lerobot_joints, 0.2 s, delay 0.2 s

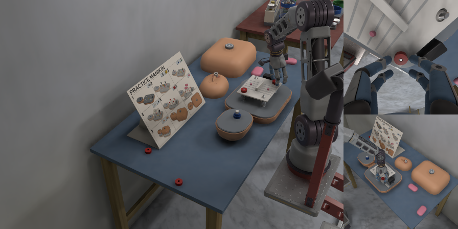R joints 48 18 113 -15 50 11, 595 -391 122, -15 -14 -98, 66 -76 1, 37, tips 19 -26 147, 18 27 146, -18 26 146, -18 -26 146. Torso joints 311. Base. Camera 129 1196 1108, 47 -65 -60, -83 -55 -5
{"j1.pos": 47.9, "j2.pos": 17.8, "j3.pos": 113.0, "j4.pos": -15.4, "j5.pos": 49.9, "j6.pos": 11.2, "grip.pos": 29, "thumb_x.pos": 18.5, "thumb_y.pos": -26.4, "thumb_z.pos": 146.5, "index_x.pos": 18.4, "index_y.pos": 26.7, "index_z.pos": 146.2, "middle_x.pos": -18.4, "middle_y.pos": 26.1, "middle_z.pos": 146.4, "ring_x.pos": -18.4, "ring_y.pos": -26.0, "ring_z.pos": 146.5, "t1.pos": 311.2, "forward.pos": 0.0, "left.pos": 0.0, "turn_left.pos": 0.0}

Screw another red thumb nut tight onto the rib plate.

{"j1.pos": 49.6, "j2.pos": 14.9, "j3.pos": 117.4, "j4.pos": -11.4, "j5.pos": 38.8, "j6.pos": -43.7, "grip.pos": 29, "thumb_x.pos": 18.6, "thumb_y.pos": -26.4, "thumb_z.pos": 146.5, "index_x.pos": 18.4, "index_y.pos": 27.0, "index_z.pos": 146.9, "middle_x.pos": -18.4, "middle_y.pos": 25.9, "middle_z.pos": 146.4, "ring_x.pos": -18.4, "ring_y.pos": -25.6, "ring_z.pos": 146.1, "t1.pos": 311.2, "forward.pos": 0.0, "left.pos": 0.0, "turn_left.pos": 0.0}
